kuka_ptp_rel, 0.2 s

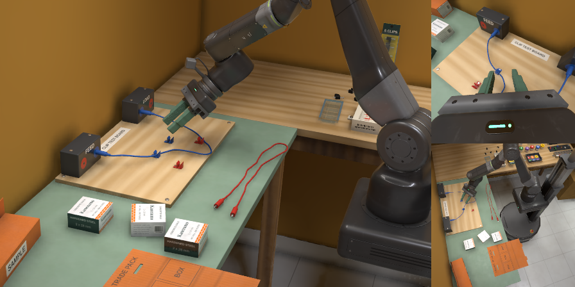R joints 13 42 85 65 38 79, 649 -38 894, 60 43 -68, 62 -79 4, 38. Torso joints 414. Base. Camera 19 1468 1662, 28 -85 -45, -94 -34 5

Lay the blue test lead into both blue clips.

PTP_REL {A1 -0.69, A2 -2.38, A3 4.59, A4 8.31, A5 -9.70, A6 1.36}
